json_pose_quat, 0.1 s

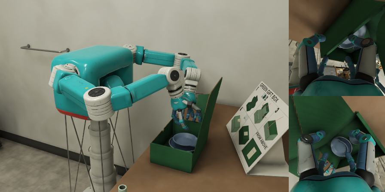R 561 -125 1041, 37 19 -91, -93 1 -37, 76, tips 0 -45 123, 45 0 123, 0 44 123, -45 0 123. L 480 65 959, 0 -38 -93, 100 2 -1, 77, tips 0 45 123, 44 0 123, 0 -45 123, -44 0 123. Base. Camera 848 -1068 1524, -43 83 -36, 89 46 0
{"right": {"position": [0.561, -0.125, 1.041], "rotation": [0.201, -0.702, 0.680, -0.068], "gripper": 0.076, "thumb": [0.000, -0.045, 0.123], "index": [0.045, 0.000, 0.123], "middle": [0.000, 0.044, 0.123], "ring": [-0.045, 0.000, 0.123]}, "left": {"position": [0.480, 0.065, 0.959], "rotation": [0.134, 0.687, 0.701, -0.138], "gripper": 0.077, "thumb": [0.000, 0.045, 0.123], "index": [0.044, 0.000, 0.123], "middle": [0.000, -0.045, 0.123], "ring": [-0.044, 0.000, 0.123]}, "base": [0.000, 0.000, 0.000]}

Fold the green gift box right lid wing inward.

{"right": {"position": [0.536, -0.129, 1.042], "rotation": [0.201, -0.702, 0.680, -0.067], "gripper": 0.090, "thumb": [0.000, -0.054, 0.123], "index": [0.050, 0.000, 0.123], "middle": [0.000, 0.049, 0.123], "ring": [-0.050, 0.000, 0.123]}, "left": {"position": [0.469, 0.068, 0.981], "rotation": [0.121, 0.689, 0.701, -0.140], "gripper": 0.054, "thumb": [0.000, 0.034, 0.123], "index": [0.032, 0.000, 0.123], "middle": [0.000, -0.033, 0.123], "ring": [-0.032, 0.000, 0.123]}}
